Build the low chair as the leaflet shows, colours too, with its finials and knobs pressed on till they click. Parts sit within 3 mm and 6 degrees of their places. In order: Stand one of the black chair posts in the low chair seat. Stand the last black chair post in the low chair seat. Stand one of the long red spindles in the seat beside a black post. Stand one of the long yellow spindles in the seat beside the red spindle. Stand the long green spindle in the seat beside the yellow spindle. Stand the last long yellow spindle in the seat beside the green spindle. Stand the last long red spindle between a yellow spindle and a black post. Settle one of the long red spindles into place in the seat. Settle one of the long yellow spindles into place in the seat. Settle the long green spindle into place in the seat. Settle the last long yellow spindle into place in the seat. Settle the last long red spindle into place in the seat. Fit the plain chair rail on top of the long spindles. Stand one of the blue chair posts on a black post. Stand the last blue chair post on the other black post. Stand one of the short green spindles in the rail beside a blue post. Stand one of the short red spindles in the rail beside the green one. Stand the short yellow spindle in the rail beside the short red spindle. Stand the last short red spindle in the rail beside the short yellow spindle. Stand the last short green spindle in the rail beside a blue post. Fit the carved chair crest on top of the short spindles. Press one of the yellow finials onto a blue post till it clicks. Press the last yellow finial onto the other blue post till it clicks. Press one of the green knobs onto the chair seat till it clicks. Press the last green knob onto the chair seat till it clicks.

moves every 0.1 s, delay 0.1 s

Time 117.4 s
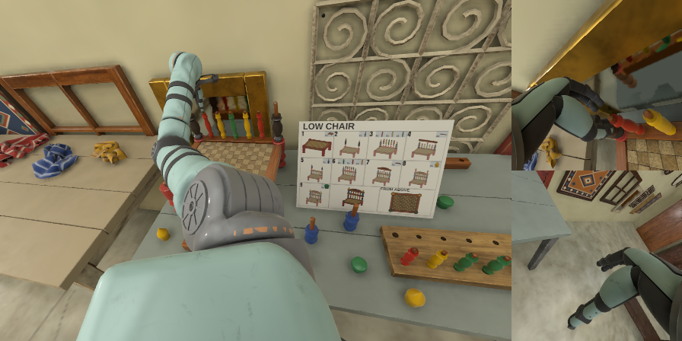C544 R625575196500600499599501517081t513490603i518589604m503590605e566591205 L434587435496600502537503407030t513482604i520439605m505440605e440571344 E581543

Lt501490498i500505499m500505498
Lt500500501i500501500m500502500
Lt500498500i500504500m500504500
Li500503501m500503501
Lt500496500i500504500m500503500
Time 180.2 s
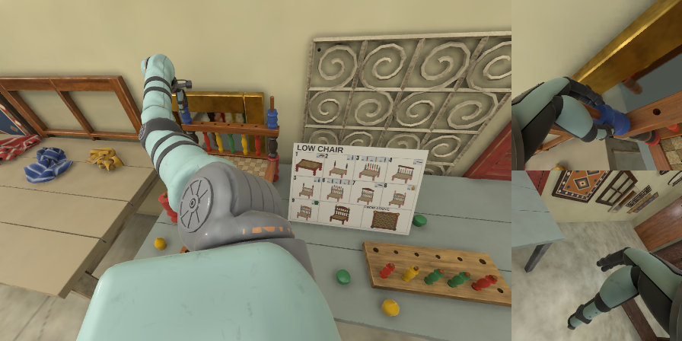C543 R634577197499600500599501516081t513490603i518589604m503590605e573594194 L421591439498600502514502401032t513485605i520441606m506440606e442563346 E581543

Lt500501499i500498499m500498499
Lt500502500i500497500m500498500
Lt500507500i500492500m500492500
Lt500507500i500491500m500491500
Lt500505500
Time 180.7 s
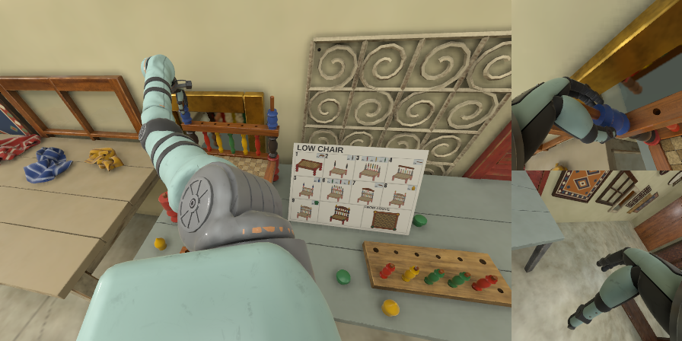C543 R634577197499600500599501516081t513490603i518589604m503590605e573594194 L421591439498600501514502401042t513489604i520435606m506434606e442563346 E581543

hold
hold
Lt500499500
Lt500499500
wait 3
L500491498
L500480498
L499469498
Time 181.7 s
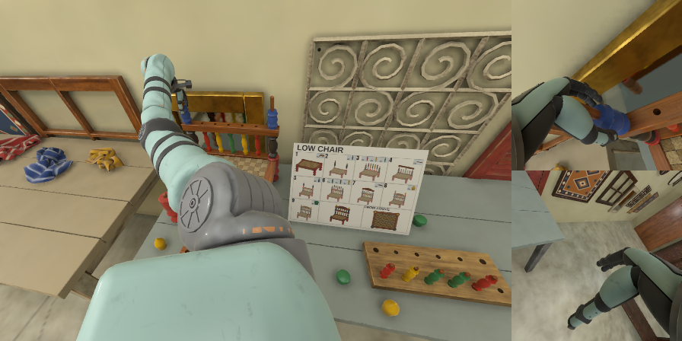C543 R634577197499600500599501516081t513490603i518589604m503590605e573594194 L421590439498600502514502401050t513492604i520430605m506429605e442562346 E581543

L499460498
L506459494500502500500
L518466487500506500500
L528482480500508500500e493522493
L535500474500510500500e495539491
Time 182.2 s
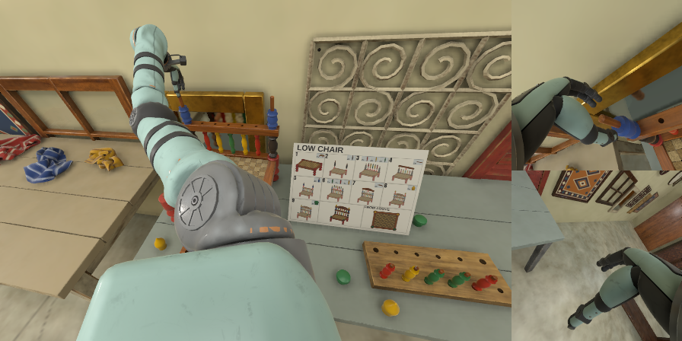C543 R634577197499600500599501516081t513490603i518589604m503590605e573594194 L425571436498600502510502400050t513492604i520430605m506429605e441554346 E581543

L540512471500512500500e496543488
L542516470499513499500e495537484
L543515469499513499500e496530485
L543515469499514499500
L543515469499515499500
